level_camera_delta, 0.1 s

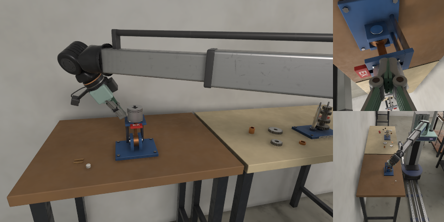R -150 250 637, 44 84 31, -22 -24 95, 0. Camera 399, 1 35 94, 100 -3 0

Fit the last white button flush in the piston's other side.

R503500501500500500501
